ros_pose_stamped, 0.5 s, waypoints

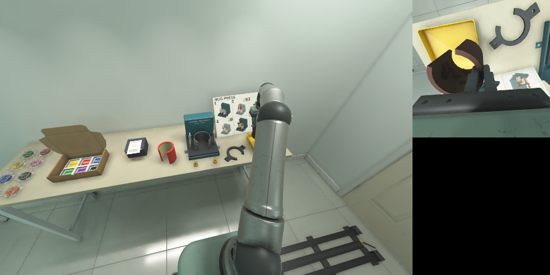R 635 -311 204, 0 0 -100, 12 99 0, 9. Base. Head -11 43. Camera 14 133 743, 72 -14 -68, -20 -98 0
pose: {position: {x: 0.6350, y: -0.3109, z: 0.2036}, orientation: {x: 0.061, y: 0.998, z: 0.001, w: 0.001}}
gripper: {position: 0.0091}
base: {forward: 0.0000, left: 0.0000, turn_left: 0.000}
head: {pan: -0.199, tilt: 0.751}

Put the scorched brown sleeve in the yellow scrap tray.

pose: {position: {x: 0.6266, y: -0.3610, z: 0.1747}, orientation: {x: 0.044, y: 0.999, z: -0.001, w: 0.003}}
gripper: {position: 0.0001}
base: {forward: 0.0000, left: -0.0001, turn_left: 0.000}
